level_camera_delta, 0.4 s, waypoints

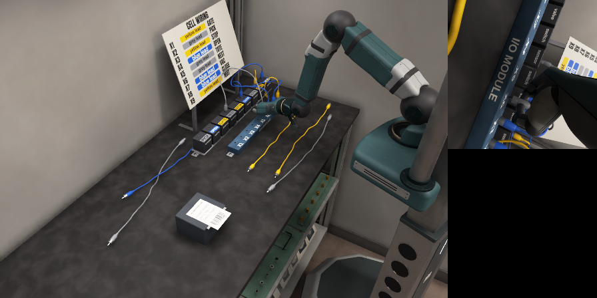R 156 972 1465, -9 45 89, -100 0 -10, 1, tips 18 35 106, 19 57 107, 6 45 63. Base. Camera 1027, 0 63 77, 100 0 0

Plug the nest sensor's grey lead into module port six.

R502502498500500500499t502514492i503485491m500500500 B500500500
